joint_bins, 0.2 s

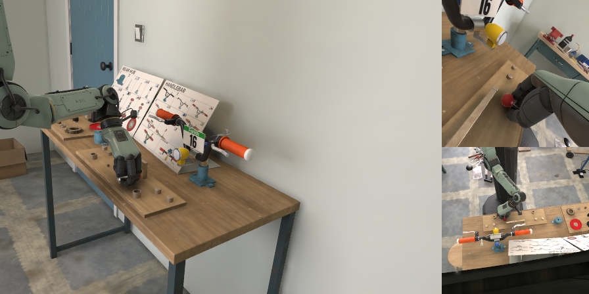R joints -61 -1 91 -33 -105 113, 346 236 32, 0 2 -100, 55 -83 -2, 11, tips 20 40 148, 31 69 150, 8 71 149, -13 48 77. Torso joints 794. Base. Camera 450 -727 498, 17 93 -33, 98 -15 11

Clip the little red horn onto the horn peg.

128 127 133 127 124 126 0 128 131 126 128 126 127 128 126 127 128 128 126 128 128 128 128
